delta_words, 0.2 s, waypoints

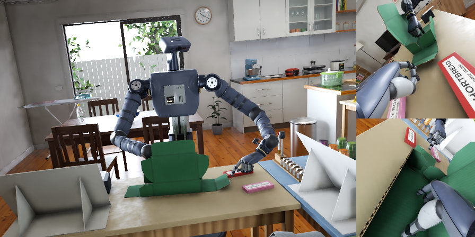R -80 645 1370, 1 100 -2, 99 -1 -11, 65, tips 13 -9 124, 14 97 126, 7 45 63, -10 43 56, -22 42 51. L 277 629 1382, -25 96 -9, 91 27 32, 0, tips 32 -78 95, 29 -110 121, 6 -40 64, -10 -37 59, -22 -38 55. Base. Camera 659, -2 21 98, 100 9 0

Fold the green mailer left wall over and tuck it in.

R left 3 down 20 away 5 tipaway 1 tipleft 1 close 15t502511503i501494502m500500500r500500500l500500500 L down 20 near 5 ccw 1t501500500i500500499m500500500r500500500l500500500 B500500500
